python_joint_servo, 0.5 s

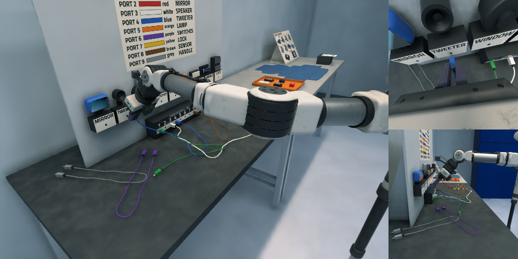R joints -34 96 91 67 -86 -51 -14, 1016 -53 160, 62 -25 -75, -37 -93 0, 12. Torso joints 644. Base. Camera 572 601 497, 27 -84 -47, -96 -29 -4
arm.servo_j([-0.586, 1.676, 1.583, 1.162, -1.502, -0.891, -0.251])
arm.gripper.move(0.012)
torso.move(0.644)
base.move(0.000, 0.000, 0.000)

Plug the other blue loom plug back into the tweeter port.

arm.servo_j([-0.554, 1.665, 1.572, 1.105, -1.512, -0.893, -0.221])
arm.gripper.move(0.000)
